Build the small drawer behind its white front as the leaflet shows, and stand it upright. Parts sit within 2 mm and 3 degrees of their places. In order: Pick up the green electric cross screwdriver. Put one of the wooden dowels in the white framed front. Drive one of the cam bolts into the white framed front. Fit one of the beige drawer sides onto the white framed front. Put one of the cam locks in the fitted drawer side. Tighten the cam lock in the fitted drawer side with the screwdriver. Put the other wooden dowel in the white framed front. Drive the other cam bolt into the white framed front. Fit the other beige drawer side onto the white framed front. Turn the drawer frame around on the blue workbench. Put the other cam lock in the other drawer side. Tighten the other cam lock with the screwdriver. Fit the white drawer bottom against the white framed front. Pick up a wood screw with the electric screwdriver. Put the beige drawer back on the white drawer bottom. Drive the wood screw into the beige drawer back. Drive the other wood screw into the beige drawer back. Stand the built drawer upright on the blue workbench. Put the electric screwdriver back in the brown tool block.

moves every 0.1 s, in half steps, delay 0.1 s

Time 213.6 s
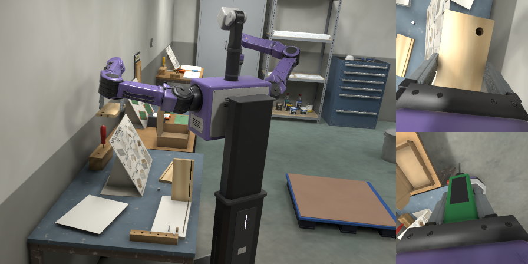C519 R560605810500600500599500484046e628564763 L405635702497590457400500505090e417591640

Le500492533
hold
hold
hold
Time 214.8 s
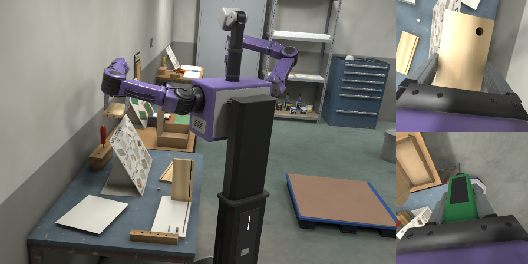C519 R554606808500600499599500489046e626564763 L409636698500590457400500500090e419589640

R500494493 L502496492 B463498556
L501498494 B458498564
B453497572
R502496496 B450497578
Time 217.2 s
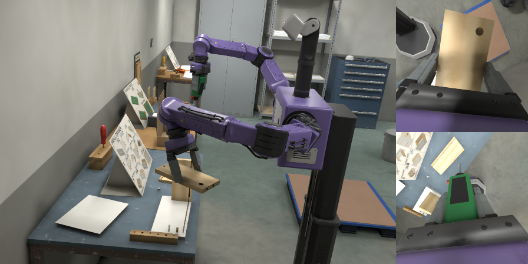C519 R509605713500600500570500571046e587564740 L504636531533591473438500422090e558589502

hold
hold
R500498500
hold
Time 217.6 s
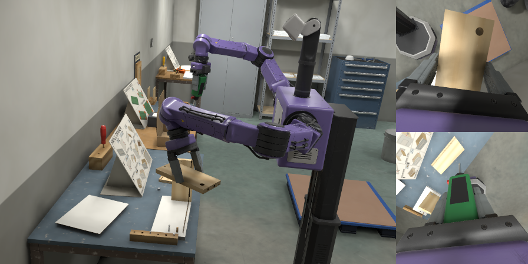C519 R509605712500600500570500571046e587564740 L505636530533591474438500422090e559589501

hold
hold
L499512510514506500500 B500500500
L495526522528512503500e510522489
L492538532540516503500e510534486
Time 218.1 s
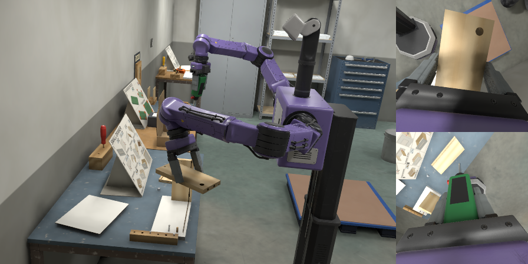C519 R509605712500600500570500571046e587564740 L505636530533591474437501422090e559589501

L490540535545518504500
L491540537547518503500
L491540537547518503500
L491540537547518505500
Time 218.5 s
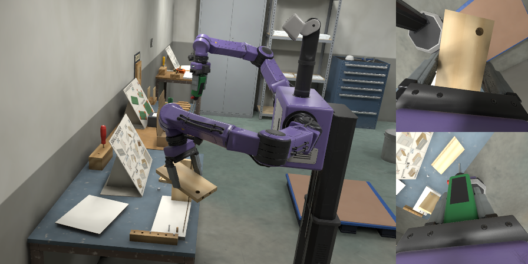C519 R509605712500600500570500571046e587564740 L503643536530595493430517431090e560594499

L491538537545518506500
L491538537546518508500
L491538537545518511500
L491538537547518513500
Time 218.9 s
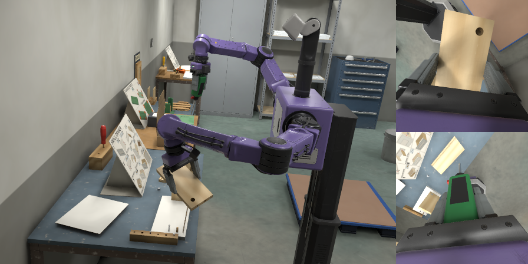C519 R509605712500600500570500571046e587564740 L501649542528595514423531444090e562599498

L493538536545518514500
L491536537544518516500
L490536535544516516500
L490536535544516519500
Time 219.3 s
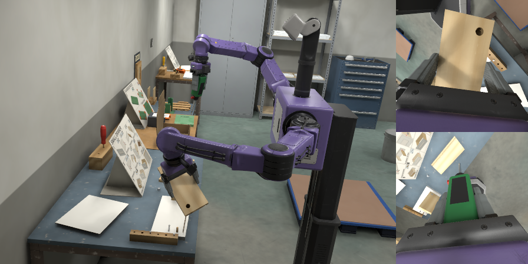C519 R509605712500600500570500571046e587564740 L500656548525591534416538462090e564603497

L490536535544516519500
L490534535543516522500
L490534535543514522500
L490534533543512525500
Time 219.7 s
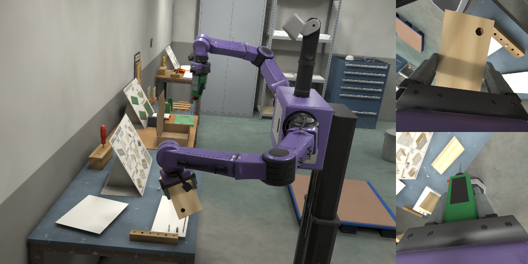C519 R509605712500600500570500571046e587564740 L498662554520582553409536479090e566607496

L490534533543512525500
L490534533541510526500
L490532533541510526500
L489532534540508529500
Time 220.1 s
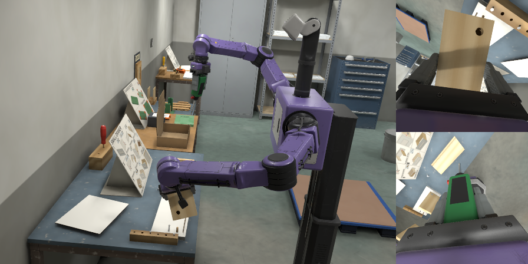C519 R509605712500600500570500571046e587564740 L496667559514570570404527493090e566610496

L490532533540508529500
L490534533540508531500
L491536530539506530500
L492544524530506524500
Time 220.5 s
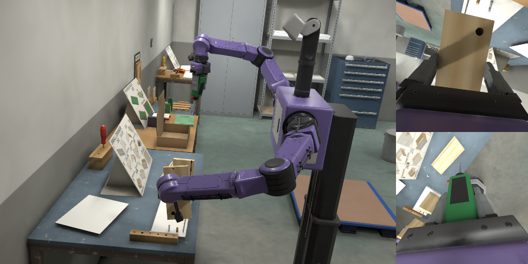C519 R509605712500600500570500571046e587564740 L494673565508554583401512502090e566615497

L495552518522504515500
L499542510
L501524504505500504500
hold
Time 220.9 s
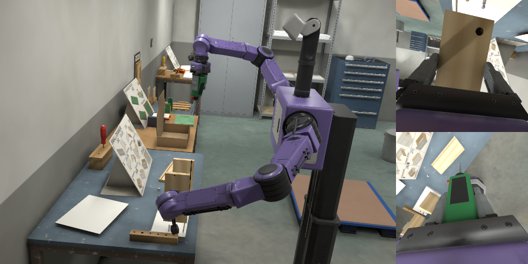C519 R509605712500600500570500571046e587564740 L493680568506543590400501506090e563620499

hold
hold
hold
L500508500
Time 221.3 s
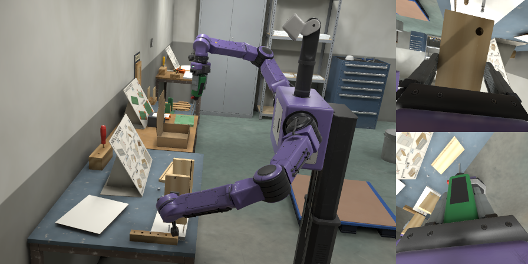C519 R509605712500600500570500571046e587564740 L493681568505542591400500506090e563621499

L500516500502500499500
L501518502
hold
hold
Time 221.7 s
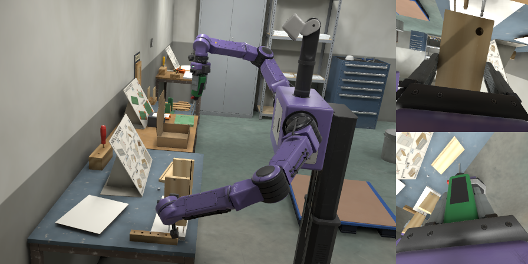C519 R509605712500600500570500571046e587564740 L493683568505542591400500506090e563622500

L502498499
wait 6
L499500498
L499502498
L500506500
L502508499e499512503
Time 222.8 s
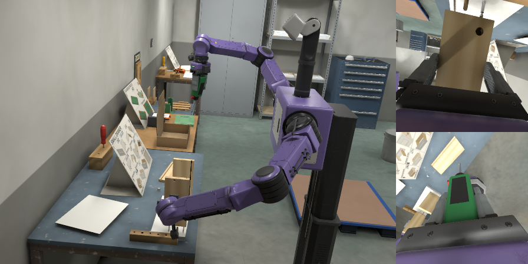C519 R509605712500600500570500571046e587564740 L493684568505542591400500506090e563622500

L503510501
L502510499
L500510500
L500510500
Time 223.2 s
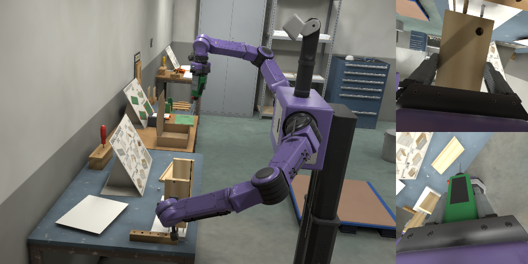C519 R509605712500600500570500571046e587564740 L493685568505542591400500506090e563624501

L500510500
L500510500
L499510498
L499510498
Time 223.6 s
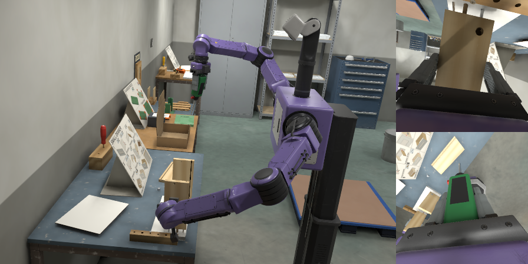C519 R509605712500600500570500571046e587564740 L493687568506542591400500506090e562624501

L500512500
L500514500
L500518500
L499518498
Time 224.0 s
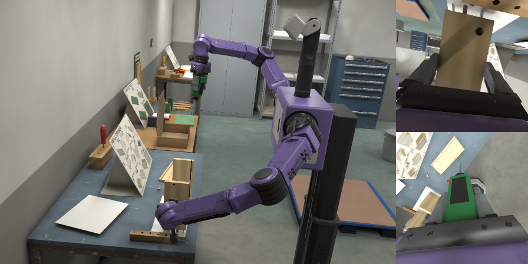C519 R509605712500600500570500571046e587564740 L493688568506542591400500506090e562625502

L500518500
hold
hold
hold
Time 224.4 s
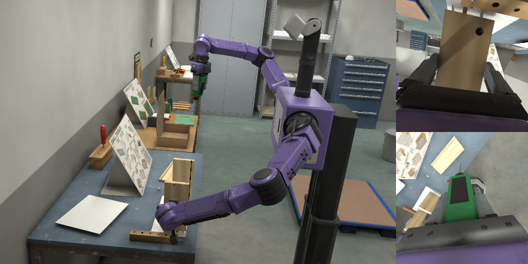C519 R509605712500600500570500571046e587564740 L493688568506541591400500506090e561625502

L497502499500500500500
hold
hold
hold
L499500498
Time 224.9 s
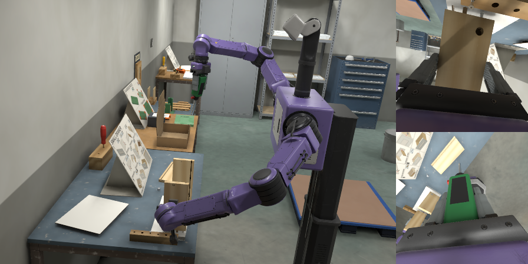C519 R509605712500600500570500571046e587564740 L493689568506541591400501506090e561625502

hold
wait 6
L500500500500500500510
hold
hold
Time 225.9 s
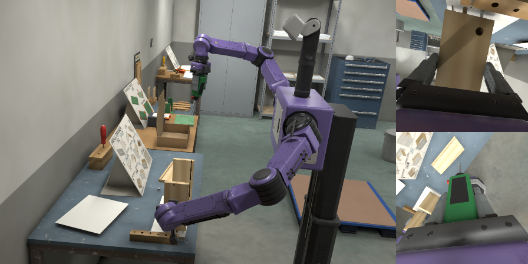C519 R509605712500600500570500571046e587564740 L493689568506541591400500506094e561625502

hold
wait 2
L501500497
L501496476498500501500
L499488451
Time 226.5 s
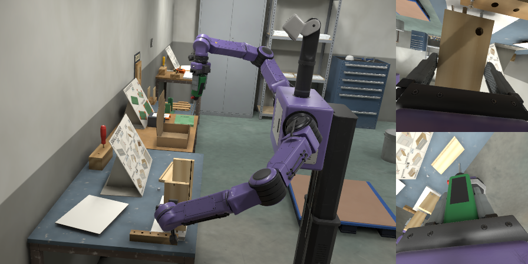C519 R509605712500600500570500571046e587564740 L493689568506541591400501506094e561625502

L498466439489498502500
L498444446479500502500
L500424467466500503500
L502414484458500501500
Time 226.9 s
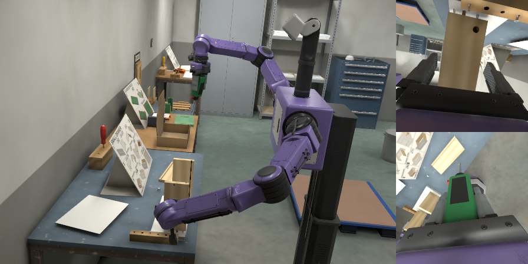C519 R509605712500600500570500571046e587564740 L492683560505547588400500506094e564621499

L502410496452500503500
L501408502450500504460
L501406502450500504460
L500408500450500504460
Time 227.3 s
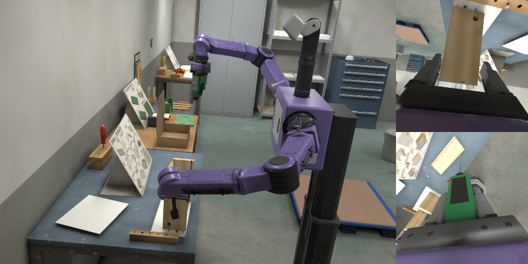C519 R509605712500600500570500571046e587564740 L493669559504569573400500506064e568612495

L503420505449500502476
L503436512449502502500
L505460526449502502500
L508480533449502502500
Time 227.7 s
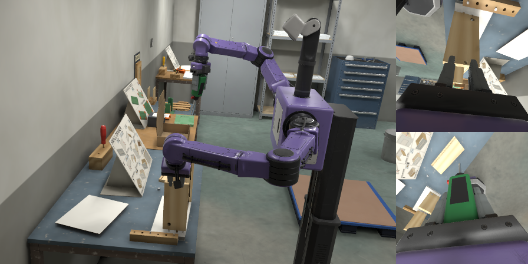C519 R509605712500600500570500571046e587564740 L493656560503586551400499506030e568606495

L508494538449500502500e448488527
L507500536449500502500e443490533
L507502529449500502500
L505504523450502504500
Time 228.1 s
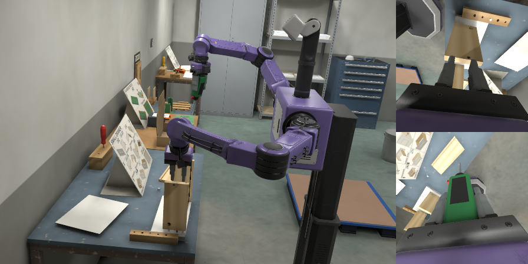C519 R509605712500600500570500571046e587565740 L494655565501597524400500506030e560603499

L505518516459500503500
L504534509468500502500
L503534505481500500500
hold
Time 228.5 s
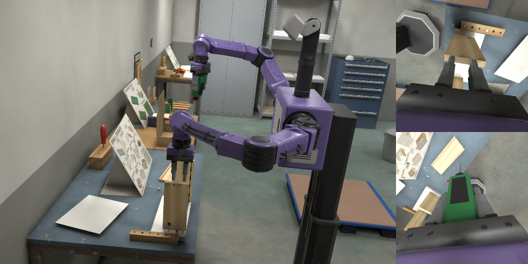C519 R509605712500600500570500571046e587564740 L495658568500600502400500506030e552601505

L502508499
hold
hold
hold
L500500500
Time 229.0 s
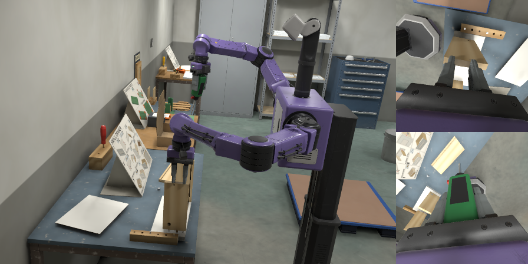C519 R509605712500600500570500571046e587564740 L495660568500600499400500507030e551601506

L500504500
L500510500
L502514499
L502514499
L502520499
